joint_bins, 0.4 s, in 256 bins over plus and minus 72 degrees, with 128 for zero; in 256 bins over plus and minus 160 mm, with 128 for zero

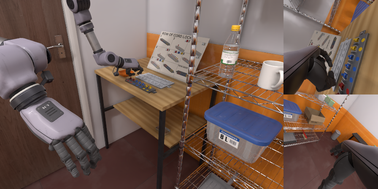R joints -58 0 137 0 -42 0, 167 -270 969, 0 0 -100, 100 0 0, 96, tips 15 -12 123, 26 105 124, 5 106 125, -16 106 122, -40 102 103. L joints -60 20 81 -96 -50 128, 13 486 867, 3 58 -81, -83 -44 -35, 3, tips 16 -34 108, 22 -60 110, 5 -43 74, -11 -40 66, -27 -38 59. Torso joints 638. Base. Camera 424 -503 1273, -32 83 -45, 94 35 -1

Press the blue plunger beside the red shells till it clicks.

128 128 128 128 128 128 255 128 128 128 128 128 128 128 128 128 128 128 128 128 128 128 128 124 144 174 128 122 8 128 128 128 128 128 128 128 128 128 128 128 128 128 128 128 128 128 128 128
